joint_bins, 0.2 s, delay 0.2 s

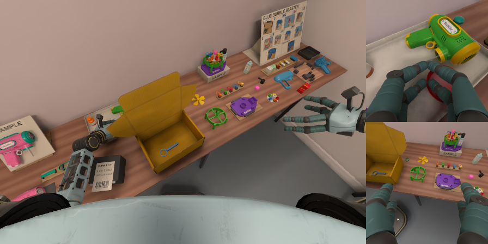R joints -34 40 50 124 93 -77 45, 386 -384 307, 59 49 -64, 64 -77 0, 112, tips 19 -66 131, 19 66 131, -19 66 131, -19 -66 131. L joints -14 17 9 92 37 -32 66, 492 361 35, 76 -5 -64, -7 -100 0, 0, tips 19 7 130, 19 -6 131, -19 -7 132, -19 9 131. Torso joints 807. Base. Head 0 60. Camera 118 -1 711, 50 0 -87, 0 -100 0

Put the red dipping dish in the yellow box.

128 128 128 128 128 128 128 255 128 128 128 128 128 128 128 128 128 128 128 128 126 127 132 141 124 117 134 0 128 128 128 128 128 128 128 128 128 128 128 128 128 128 128 128 128 128
